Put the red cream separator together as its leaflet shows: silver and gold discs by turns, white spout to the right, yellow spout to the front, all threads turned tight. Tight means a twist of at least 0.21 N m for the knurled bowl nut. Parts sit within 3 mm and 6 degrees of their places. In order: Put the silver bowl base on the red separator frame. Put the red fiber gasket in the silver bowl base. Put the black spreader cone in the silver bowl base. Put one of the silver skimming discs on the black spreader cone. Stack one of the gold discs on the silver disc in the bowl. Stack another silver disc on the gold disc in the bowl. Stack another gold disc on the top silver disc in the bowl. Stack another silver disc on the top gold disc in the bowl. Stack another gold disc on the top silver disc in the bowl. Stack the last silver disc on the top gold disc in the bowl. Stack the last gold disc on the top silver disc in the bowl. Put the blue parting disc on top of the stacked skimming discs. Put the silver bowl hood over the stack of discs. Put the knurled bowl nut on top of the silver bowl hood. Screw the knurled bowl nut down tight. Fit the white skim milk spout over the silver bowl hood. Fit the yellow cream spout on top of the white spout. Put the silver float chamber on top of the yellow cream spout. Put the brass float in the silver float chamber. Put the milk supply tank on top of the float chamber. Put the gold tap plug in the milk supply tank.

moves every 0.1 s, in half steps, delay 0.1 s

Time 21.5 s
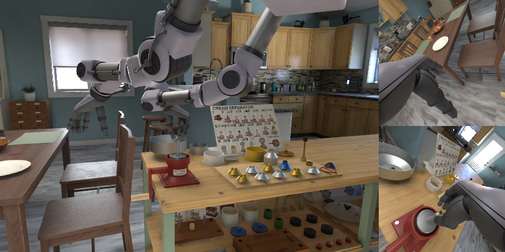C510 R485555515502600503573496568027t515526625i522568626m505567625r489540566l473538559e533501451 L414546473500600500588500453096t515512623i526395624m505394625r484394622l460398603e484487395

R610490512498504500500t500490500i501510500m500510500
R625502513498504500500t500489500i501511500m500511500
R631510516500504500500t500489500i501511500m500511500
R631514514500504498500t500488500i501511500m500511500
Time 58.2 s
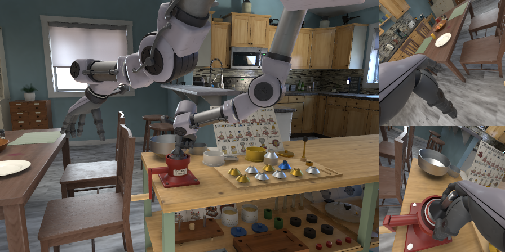C510 R486578514479598501521503598030t515516608i524577610m505544568r488541560l473538555e554508442 L416546458500600500589500454096t515512623i526395624m505394625r484394622l460398603e487487381

Rt500496502i500503504
Rt500492507i500506507m500500502r500500502l500500501
Rt500495506i500504505m500500504r500499504l500499503
Rm500500505r500499505l500499504
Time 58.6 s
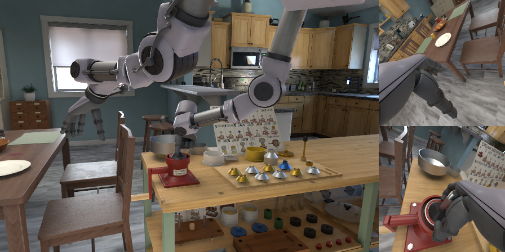C510 R486578514479598501521503598038t515510613i524582616m505544569r488541561l473538555e554508442 L416546458500600500589500454096t515512623i526395624m505394625r484394622l460398603e487487381

Rm500500504r500499504
Rl500500502
Rm500500502
Rr500500501
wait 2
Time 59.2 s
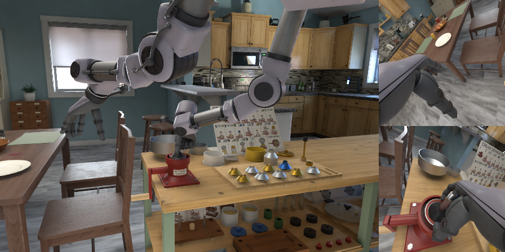C510 R486578514479598501521503598039t515510615i524583617m505544574r489540566l473538559e554508442 L416546458500600500589500454096t515512623i526395624m505394625r484394622l460398603e487487381

hold
hold
R500500502
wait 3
R500482500
R500460500
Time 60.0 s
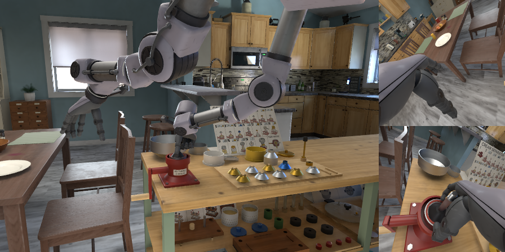C510 R486578514479598501521503598039t515510615i524583617m505544574r489540566l473538559e554508442 L416546458500600500589500454096t515512623i526395624m505394625r484394622l460398603e487487381

R500436500
R502422498
R500412500
R504416501t501502498i500498497
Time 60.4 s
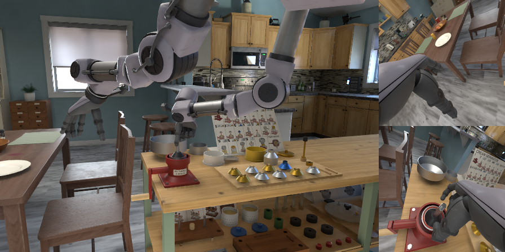C510 R486564514479598501521503598039t515510615i524583617m505544574r489540566l473538559e556508440 L416546458500600500589500454096t515512623i526395624m505394625r484394622l460398603e487487381

R533448506500500498500t501504500i500496500m500500499
R568486510500500496500t500502499i500499499m500499500
R597524514499500494500i500500499m500499500
R609540517499500494500m500500501
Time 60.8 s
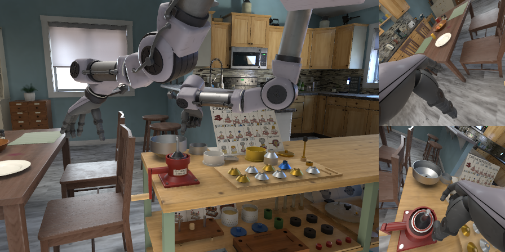C510 R495556516480598501521503598035t515512614i524580616m505543574r489540566l473538559e563509441 L416546458500600500589500454096t515512623i526395624m505394625r484394622l460398603e487487381

R611548516499502494500
R613552516501502494500m500501500
R609552517501500494500
R613554518499500494500
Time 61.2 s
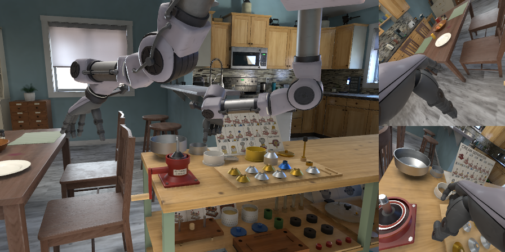C510 R518566519485599501522502598036t515512613i524581614m505544575r489540566l473538559e583508444 L416546458500600500589500454096t515512623i526395624m505394625r484394622l460398603e487487381

R613552518499500494500
R611552518499500494500
R607550515
R607550517500502496500
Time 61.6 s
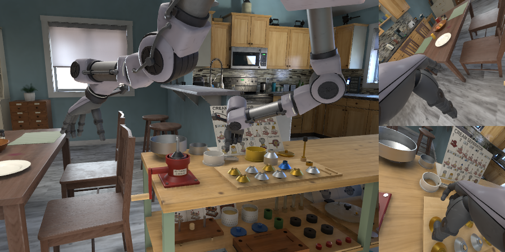C510 R541577522489599501522502598036t515512613i524581614m505544574r489540566l473538559e600504448 L416546458500600500589500454096t515512623i526395624m505394625r484394622l460398603e487487381

R609552517499502494500
R603552515501500494500
R582546512501500496500
R555534507
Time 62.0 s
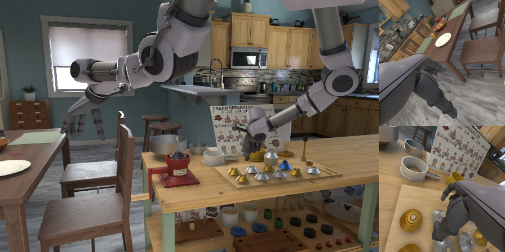C510 R563587525492600501522501597036t515512613i524581614m505544574r489540566l473538559e611498451 L416546458500600500589500454096t515512623i526395624m505394625r484394622l460398603e487487381

R525518503500500498500
R508506501
hold
hold
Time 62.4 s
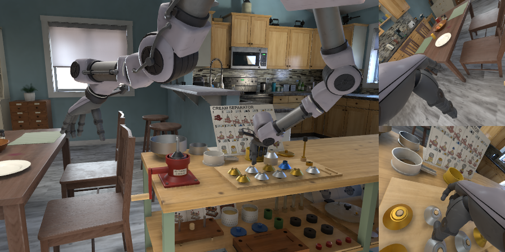C510 R568591526493600501522501597036t515512613i524581614m505544574r489540566l473538559e612497451 L416546458500600500589500454096t515512623i526395624m505394625r484394622l460398603e487487381

R500510500
R500522498
R498540498
R500554498
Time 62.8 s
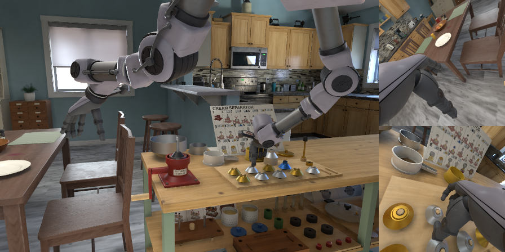C510 R568594526493600501522501597036t515512613i524581614m505544574r489540566l473538559e611498451 L416546458500600500589500454096t515512623i526395624m505394625r484394622l460398603e487487381

R498542500
R500522500t500501498i500498498
R500508502t501505495i500495496
R502508500
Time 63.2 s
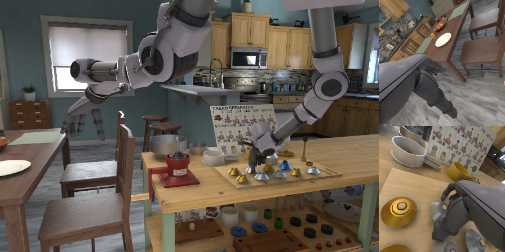C510 R568601526493600501522501597034t515513612i524580613m505544574r489540566l473538559e604501451 L416546458500600500589500454096t515512623i526395624m505394625r484394622l460398603e487487381

R500508500t500504497i500496498
R500508498t500500501i500500501
R500508498i500500501m500499500r500500499l500500499
Rm500500499r500500498
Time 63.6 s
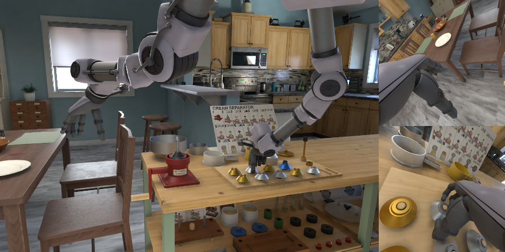C510 R568602526493600501522501597031t516515610i524577611m505544573r489540566l473538559e603502451 L416546458500600500589500454096t515512623i526395624m505394625r484394622l460398603e487487381

R500508496t500501500i500499499
Rl500500499
hold
R500506496m500499500r500501499
Rt500503500i500498500
R500502496t500505499i500496499m500500499r500501498l500501499
R500498496m500500498r500500498l500501498
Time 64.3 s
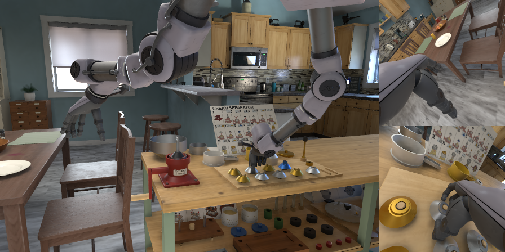C510 R568602526493600501522501597031t516514610i524577610m505544570r489541563l473538558e603502451 L416546458500600500589500454096t515512623i526395624m505394625r484394622l460398603e487487381

R500496498r500500497
R500492500t501504499i500496499m500500498l500500498
R500482500
R500474500m500500499
